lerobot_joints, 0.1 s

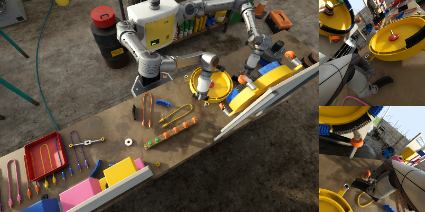R joints 102 29 -91 104 77 -99 138, 642 12 169, 0 0 -100, 71 -70 0, 5, tips 17 39 134, 26 60 136, 7 60 135, -11 47 60. L joints 47 89 -50 104 112 -51 -33, 599 441 96, 0 0 -100, -61 79 0, 29, tips 15 -28 134, 26 -73 135, 7 -73 135, -11 -43 71. Torso joints 682. Base. Camera 941 -458 1024, -39 22 -90, 49 87 0
{"right_j1.pos": 102.5, "right_j2.pos": 29.0, "right_j3.pos": -90.7, "right_j4.pos": 103.5, "right_j5.pos": 76.6, "right_j6.pos": -99.4, "right_j7.pos": 138.4, "right_grip.pos": 4, "right_thumb_x.pos": 16.6, "right_thumb_y.pos": 39.1, "right_thumb_z.pos": 134.3, "right_index_x.pos": 26.0, "right_index_y.pos": 59.7, "right_index_z.pos": 135.8, "right_middle_x.pos": 7.0, "right_middle_y.pos": 60.1, "right_middle_z.pos": 135.2, "right_ring_x.pos": -11.1, "right_ring_y.pos": 47.0, "right_ring_z.pos": 60.3, "left_j1.pos": 47.1, "left_j2.pos": 88.7, "left_j3.pos": -50.2, "left_j4.pos": 104.1, "left_j5.pos": 112.1, "left_j6.pos": -50.6, "left_j7.pos": -33.5, "left_grip.pos": 28, "left_thumb_x.pos": 14.9, "left_thumb_y.pos": -28.1, "left_thumb_z.pos": 134.2, "left_index_x.pos": 25.5, "left_index_y.pos": -72.7, "left_index_z.pos": 135.2, "left_middle_x.pos": 6.7, "left_middle_y.pos": -73.0, "left_middle_z.pos": 135.3, "left_ring_x.pos": -10.6, "left_ring_y.pos": -43.3, "left_ring_z.pos": 71.2, "t1.pos": 682.5, "forward.pos": 0.0, "left.pos": 0.0, "turn_left.pos": 0.0}

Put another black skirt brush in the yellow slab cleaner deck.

{"right_j1.pos": 102.6, "right_j2.pos": 29.0, "right_j3.pos": -90.6, "right_j4.pos": 103.9, "right_j5.pos": 76.7, "right_j6.pos": -99.6, "right_j7.pos": 138.8, "right_grip.pos": 0, "right_thumb_x.pos": 17.7, "right_thumb_y.pos": 58.2, "right_thumb_z.pos": 127.4, "right_index_x.pos": 23.4, "right_index_y.pos": 48.4, "right_index_z.pos": 131.4, "right_middle_x.pos": 5.8, "right_middle_y.pos": 51.6, "right_middle_z.pos": 130.4, "right_ring_x.pos": -11.0, "right_ring_y.pos": 46.4, "right_ring_z.pos": 60.2, "left_j1.pos": 46.8, "left_j2.pos": 89.2, "left_j3.pos": -50.0, "left_j4.pos": 104.5, "left_j5.pos": 112.3, "left_j6.pos": -50.2, "left_j7.pos": -33.6, "left_grip.pos": 28, "left_thumb_x.pos": 14.4, "left_thumb_y.pos": -27.8, "left_thumb_z.pos": 134.1, "left_index_x.pos": 25.6, "left_index_y.pos": -72.7, "left_index_z.pos": 135.2, "left_middle_x.pos": 6.7, "left_middle_y.pos": -73.3, "left_middle_z.pos": 135.4, "left_ring_x.pos": -10.6, "left_ring_y.pos": -43.5, "left_ring_z.pos": 71.1, "t1.pos": 682.5, "forward.pos": 8.0, "left.pos": 1.8, "turn_left.pos": -0.8}
